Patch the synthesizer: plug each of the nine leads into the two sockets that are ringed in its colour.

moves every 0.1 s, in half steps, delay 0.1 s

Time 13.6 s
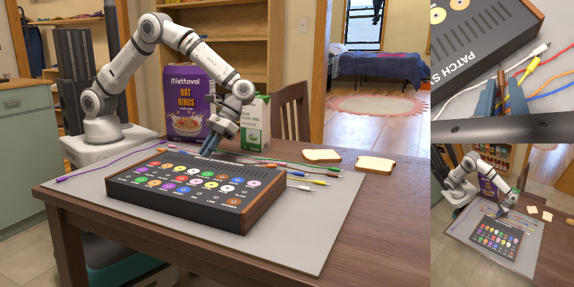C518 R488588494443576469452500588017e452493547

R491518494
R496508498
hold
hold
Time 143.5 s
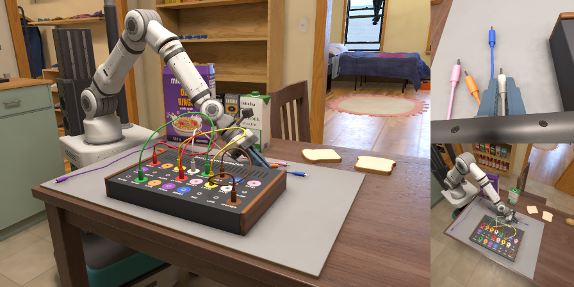C518 R537592478568565466456500410011e443490538

hold
hold
R497488502
R492468503497498500500
R485432506491494502500
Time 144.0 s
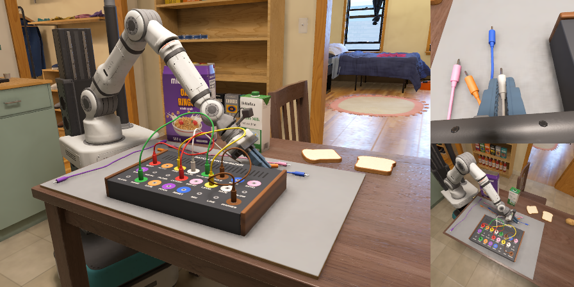C518 R537590478568565466456500410010e442489539

R476406508484486502500
R473394508477480502500
R472398506474474502500
R467406500470470503500
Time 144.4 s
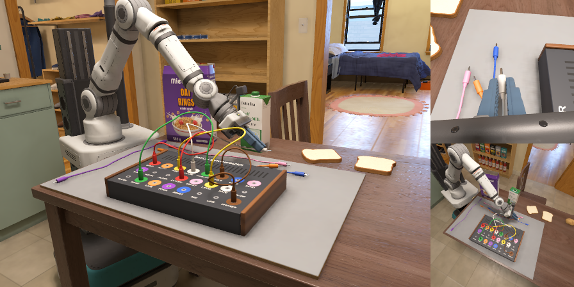C518 R532570480571561466467487407010e431477546

R458414491464466502500
R447426483461462502500
R438434477458460504500
R433440471455458504500
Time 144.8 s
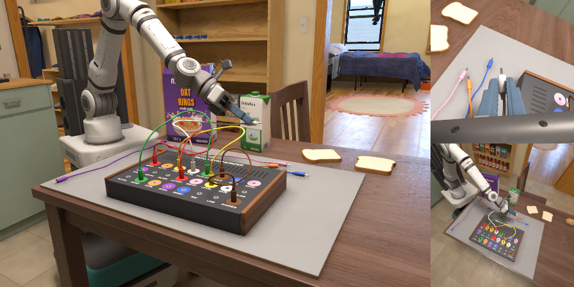C518 R524555478578554469488464407010e421471548

R432442469455456504500
R433448468454456505500
R435452467452456503500
R436456468452456503500
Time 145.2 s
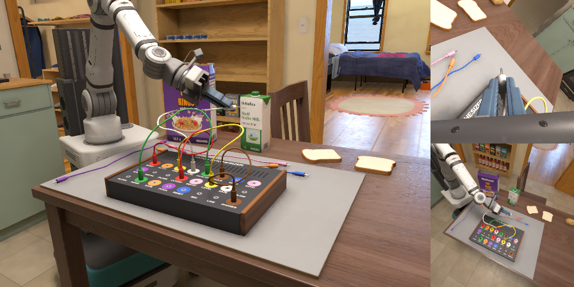C518 R507541471586547479520431430010e408467547

R435460467452454503500
R436464465452454503500
R436472465452456503500
R437476467452456503500
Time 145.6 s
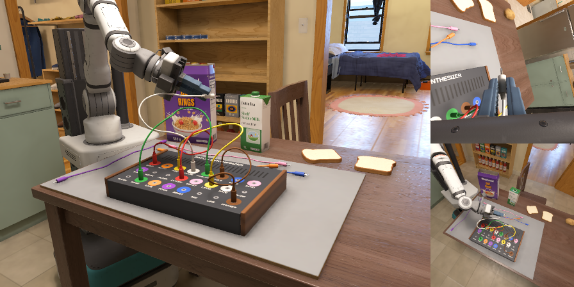C518 R492533464590544492540413470010e403468542

R439480466451454505500
R443488458451456505500
R449494453454456505500
R459500446454456505500
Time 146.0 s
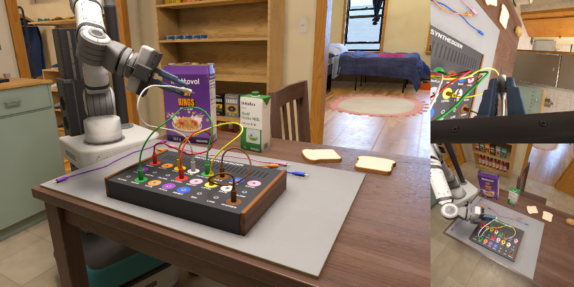C518 R479529455589546506545412517010e400472533

R470506437452456503500
R483512430454456502500
R491516429452456503500
R503522428452458503500
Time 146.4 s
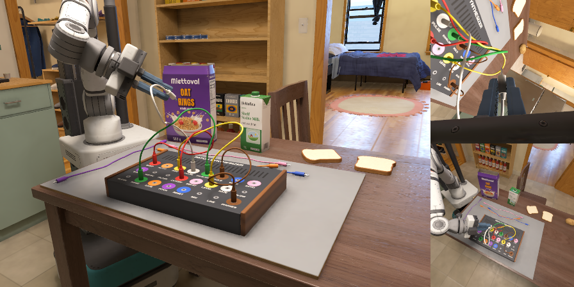C518 R474531443584552517536424555010e401481521

R511526429452458503500
R521536434454458502500
R529544443457460503500
R541556461457462503500
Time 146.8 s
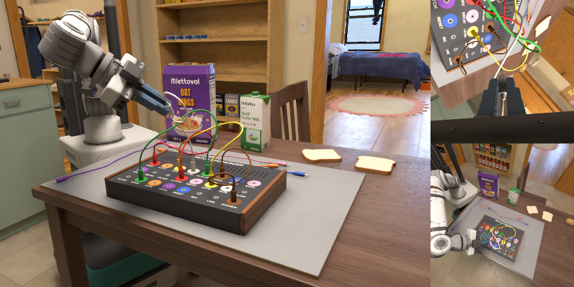C518 R476538427575562524511454588010e408506500

R553566477457464503500
R564572499460464503500
R570578513462466503500
R573582520467472503500
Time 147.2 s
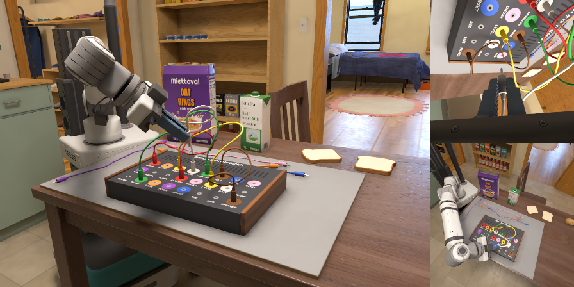C518 R488553423567571523485482597010e417519497

R570580520474478502500
R559568515483486500500
R544552509490492500500
R525528506
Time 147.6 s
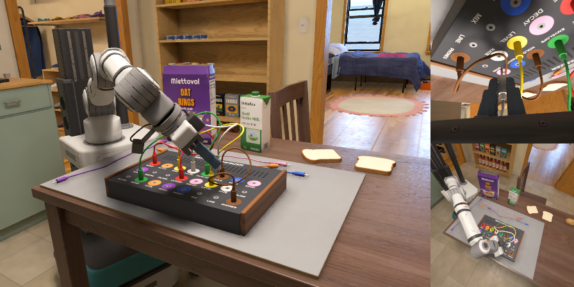C518 R502569427563575521470498595010e425523498

R514516502
R504504502500500500500
R500500500
hold
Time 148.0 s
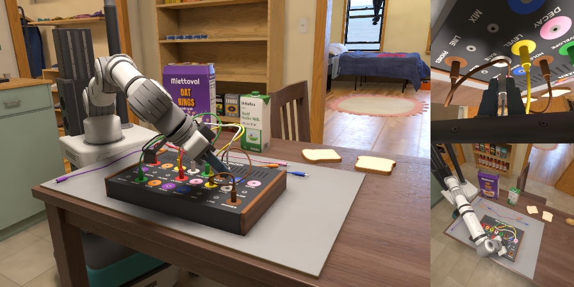C518 R505573428562575520470500595010e426524498

hold
hold
R500502500
R500506500
R498510501
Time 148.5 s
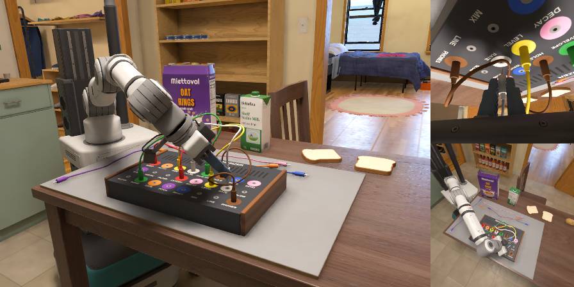C518 R505573427562575520469500595010e426524498

R498510501
R500510500
R500510500
R500510500
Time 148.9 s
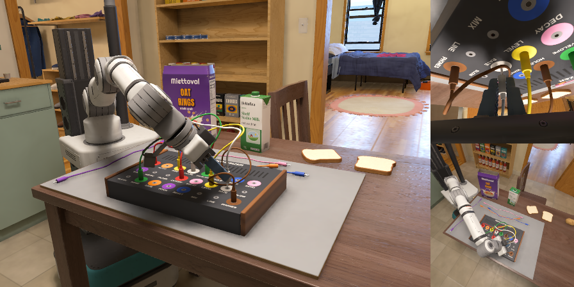C518 R505575428562575520469500595010e426524498

R500510500
R500514500
R498518501
R498520501
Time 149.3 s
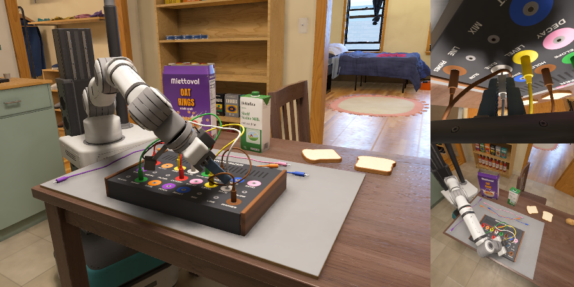C518 R505576427563575520469500595010e426525498

R500518500
R500524500
R500528500
R500532500
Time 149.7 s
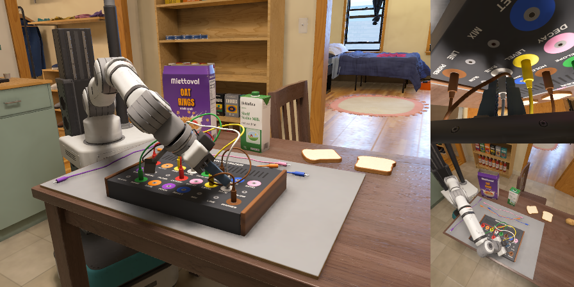C518 R505578427564574520469501595010e426525498

hold
R500522500
R500514500
R500508500
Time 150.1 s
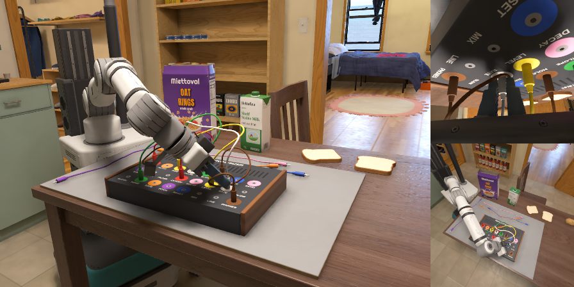C518 R505579427564574520469500595010e426525498

R500504500
R500498500
R500496500
hold
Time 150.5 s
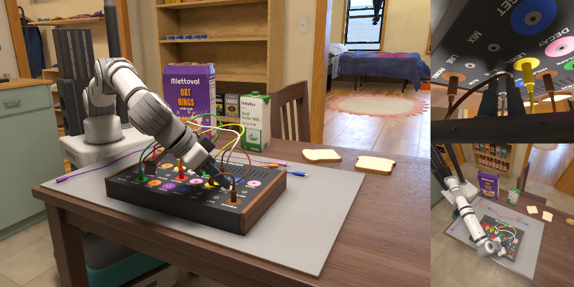C518 R505579427563575520469500595010e426525498

hold
R497498500500500500512
hold
R498500501
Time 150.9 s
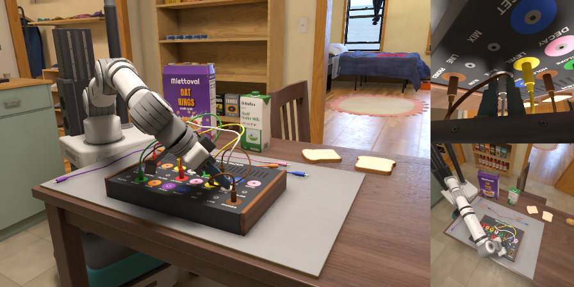C518 R505579427562575520469500595013e426525498

R500502500
R494492499
R482476496
R460448490
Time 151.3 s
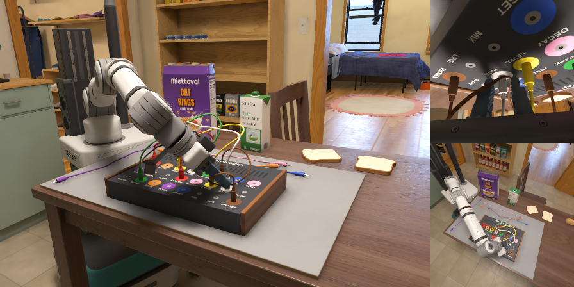C518 R504577427562575520469499595022e425524498

R441426482
R428410477
R422406476
R421406485
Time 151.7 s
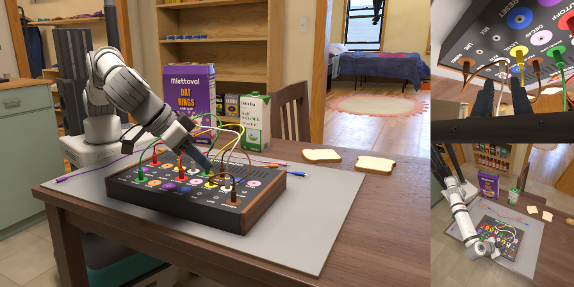C518 R491561423562576520470500595022e418518497

R420406500
R418408521
R419412539500500503500
R421416552501504512500
